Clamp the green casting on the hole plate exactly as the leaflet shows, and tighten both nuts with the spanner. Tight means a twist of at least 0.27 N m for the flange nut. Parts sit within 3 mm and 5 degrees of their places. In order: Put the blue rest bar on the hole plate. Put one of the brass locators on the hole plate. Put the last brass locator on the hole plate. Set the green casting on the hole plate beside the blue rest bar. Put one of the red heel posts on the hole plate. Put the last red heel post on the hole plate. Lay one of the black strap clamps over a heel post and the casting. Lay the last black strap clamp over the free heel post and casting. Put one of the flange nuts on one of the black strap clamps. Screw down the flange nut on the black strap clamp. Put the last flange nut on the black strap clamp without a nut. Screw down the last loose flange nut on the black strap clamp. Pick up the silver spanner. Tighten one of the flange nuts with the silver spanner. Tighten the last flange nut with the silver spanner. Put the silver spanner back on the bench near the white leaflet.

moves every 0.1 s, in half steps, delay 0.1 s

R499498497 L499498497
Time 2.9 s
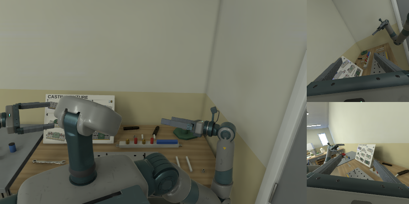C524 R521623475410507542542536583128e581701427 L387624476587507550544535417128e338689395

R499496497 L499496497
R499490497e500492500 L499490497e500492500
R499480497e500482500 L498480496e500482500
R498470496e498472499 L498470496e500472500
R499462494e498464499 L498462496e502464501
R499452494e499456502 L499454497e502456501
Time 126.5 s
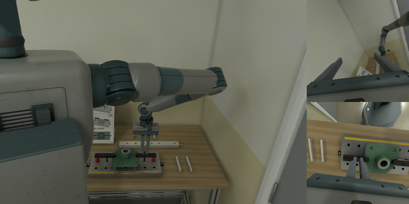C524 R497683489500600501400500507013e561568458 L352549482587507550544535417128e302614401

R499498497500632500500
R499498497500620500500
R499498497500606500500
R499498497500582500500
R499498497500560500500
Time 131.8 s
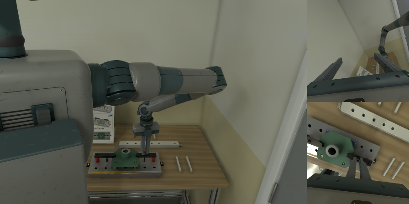C524 R497683489500600500599500511013e561567459 L352549482587507550544535417128e302614401

R499498497500632500500
R499498497500632500500
R499498497500632500500
R499498497500632500500
R499498497500632500500
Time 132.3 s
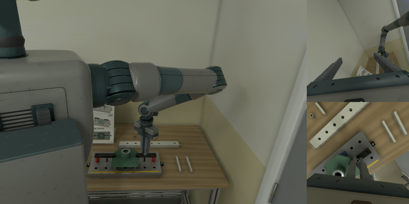C524 R497683489500600501568501427013e561567459 L352549482587507550544535417128e302614401

R499498497500632500500
R499498497500632500500
R499498497500632500500
R499498497500632500500
R499498497500632500500e496498507
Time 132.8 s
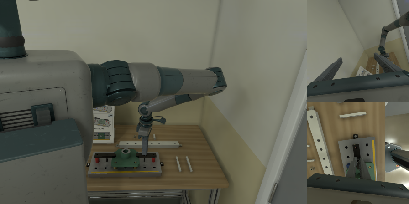C524 R497683489500600500471501404013e561568458 L352549482587507550544535417128e302614401

R499498497500632500500
R499498497500634500500
R499498497502634501500
R499498497502632501500
R499498497500632500500
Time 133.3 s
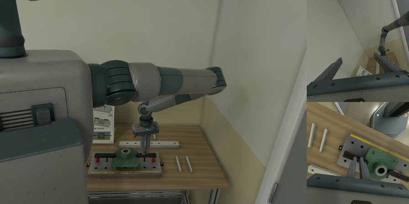C524 R497683489500600500403500477013e561568459 L352549482587507550544535417128e302614401

R499498497500632500500
R499498497500630500500
R499498497502620501500
R499498497502608501500
R499498497500584500500
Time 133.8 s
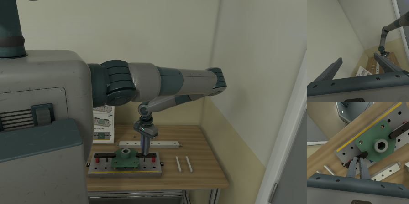C524 R497683489500600500429500570013e561569458 L352549482587507550544535417128e302614401

R499498497500560500500
R499498497500534500500
R499498497500516500510
hold
hold
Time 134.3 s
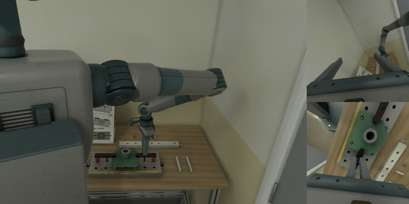C524 R497683489500600500466500594022e561569458 L352549482587507550544535417128e302614401

hold
R499498497502494501500
R499498497502458501500
R499498497500414500500
R499496497500382500500
R499496497500370500500
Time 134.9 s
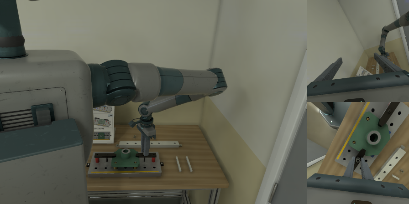C524 R497683489500600501446499584023e561569458 L352549482587507550544535417128e302614401

R499498497500368500500
R499498497501368498500e494498508
R499498497501368498500
R498496499501368498500
R499498497500368500500
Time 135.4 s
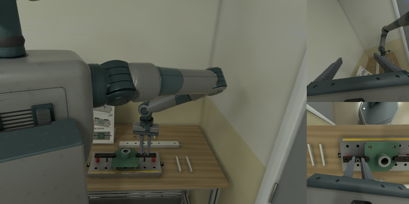C524 R497683489500600501400500497023e561568458 L352549482587507550544535417128e302614401

R499498497500368500500
R501498498500368500500
R499498497501368498500
R499498497501368498500
R498498496500368500500
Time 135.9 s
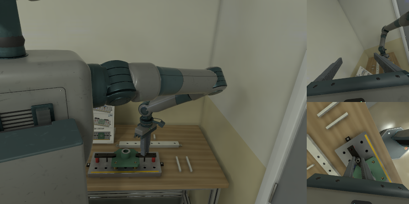C524 R497683489500600500452500412023e561568458 L352549482587507550544535417128e302614401

R499498497500368500500
R499498497500368500500
R499496497500368500500
R499496497500368500500
R499498497500368500500e496498507
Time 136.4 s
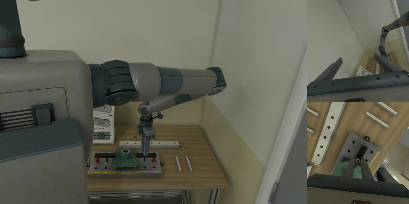C524 R497683489500600500551500414023e561568459 L352549482587507550544535417128e302614401

R499498497502368501500
R498498499502368501500
R499498497500368500500
R499498497501366498500
R499496497500366500500
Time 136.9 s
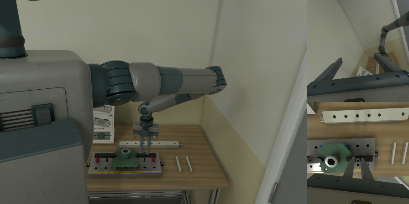C524 R497683489500600500600500500023e560567459 L352549482587507550544535417128e302614401

R499496497500368500497
R498498499500402500497
R499498497500446500497
R499498497500482500497
R499498497502496501497
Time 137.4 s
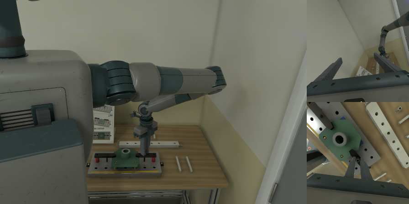C524 R497683489500600500566500575018e560567459 L352549482587507550544535417128e302614401

R499498497502500501497
R499498497500502500497
R499498497500502500497
hold
R499498497500500500497
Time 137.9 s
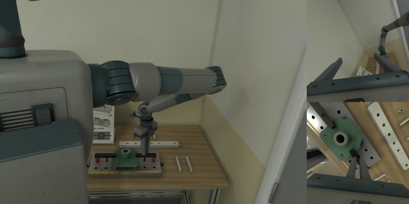C524 R497683489500600500565500576013e560567459 L352549482587507550544535417128e302614401

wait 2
R499498497500546500500
R499498497500592500500
R499498497500624500497e497500505
R499498497500630500500
R499498497500632500500
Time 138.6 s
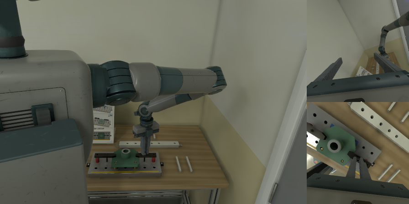C524 R497683489500600500591500541013e561567459 L352549482587507550544535417128e302614401

R501498498500632500500
R501498498500632500500
R501498498500632500500
R501498498500632500500
R501498498500632500500
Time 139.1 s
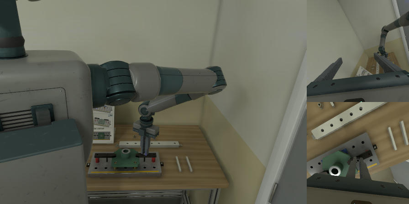C524 R497683489500600500582501442013e561567459 L352549482587507550544535417128e302614401

R501498498500632500500
R501498498500632500500
R501498498500632500500
R501498498500632500500
R501498498500634500500e496498507
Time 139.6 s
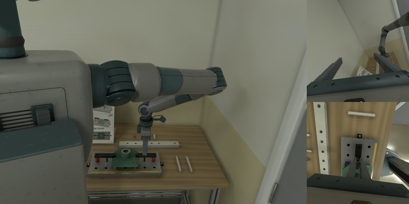C524 R497683489500600501492501400013e561568458 L352549482587507550544535417128e302614401

R501498498500634500500
R499498497500632500500
R499498497500632500500
R499498497500632500500
R499498497499632502500
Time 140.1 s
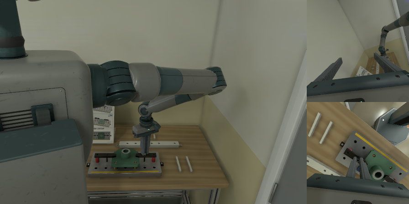C524 R497683489500600501410500457013e561568459 L352549482587507550544535417128e302614401

R499498497499632502500
R499498497500632500500
R499498497500630500500
R499498497500620500500
R499498497500608500500
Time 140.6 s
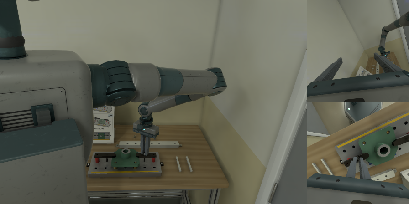C524 R497683489500600500417500556013e561569458 L352549482587507550544535417128e302614401

R499498497500584500500
R499498497500560500500
R499498497500534500500
R499498497500516500511
hold
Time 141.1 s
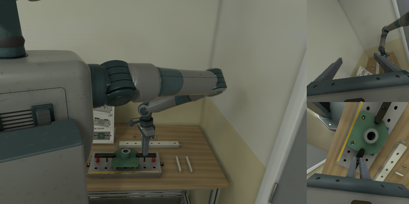C524 R497683489500600500465500594013e561569458 L352549482587507550544535417128e302614401

hold
hold
R499498497502494501500
R499496497502458501500
R499496497500414500500
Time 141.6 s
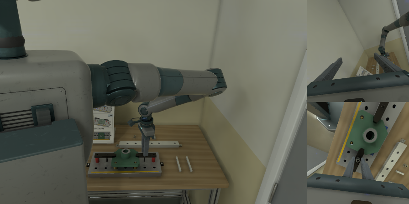C524 R497683489500600500464500593024e561569458 L352549482587507550544535417128e302614401

R499498497500382500500
R499498497500370500500
R499498497500368500500e494496508
R499498497501368498500
R498498499501368498500
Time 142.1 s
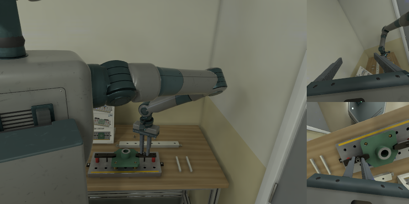C524 R497683489500600500404500528024e561569458 L352549482587507550544535417128e302614401

R498498496500368500500
R499498497500368500500
R499496497500368500500
R499496497501368498500
R499498497501368498500
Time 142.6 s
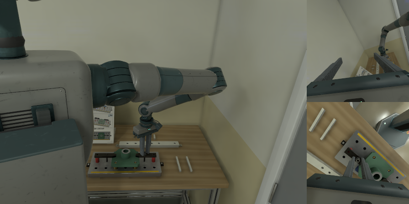C524 R497683489500600500435500424024e561568459 L352549482587507550544535417128e302614401

R499498497500368500500
R499498497500368500500
R499498497500368500500
R499498497500368500500
R499498497500368500500
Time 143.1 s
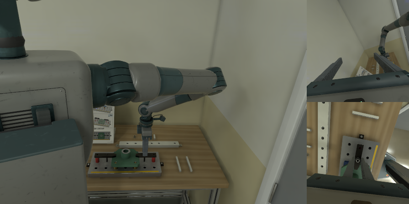C524 R497683489500600500522500403024e561568459 L352549482587507550544535417128e302614401

R499496497502368501500
R499498497502368501500e496494507
R499498497502368501500
R498498499501368498500
R499498497501368498500
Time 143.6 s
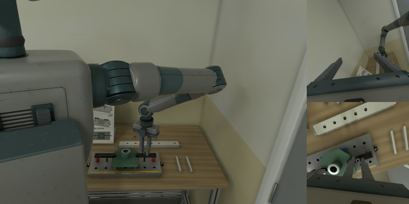C524 R497683489500600500595501470024e560567459 L352549482587507550544535417128e302614401

R499496497500368500500
R499496497500368500500
R499498497500368500497
R499498497500400500497
R499498497500446500500
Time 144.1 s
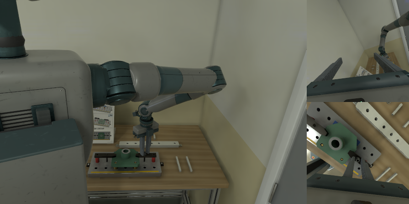C524 R497683489500600500575500566021e560567459 L352549482587507550544535417128e302614401

R499498497500482500497
hold
R499498497500500500497
hold
R499498497500500500497
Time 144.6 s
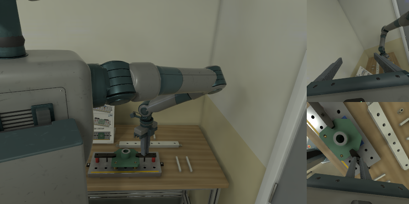C524 R497683489500600500565500576015e560567459 L352549482587507550544535417128e302614401

hold
R499498497500500500497
hold
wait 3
R499498497500548500500
R499498497500596500500
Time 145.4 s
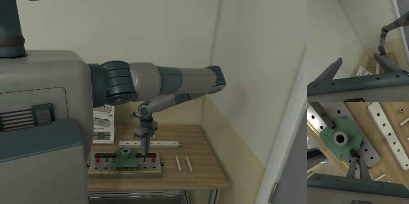C524 R497683489500600500566500575013e560567459 L352549482587507550544535417128e302614401

R499498497500628500500
R499498497500634500500
R499498497500636500500
R501498498500638500500
R501498498500638500500
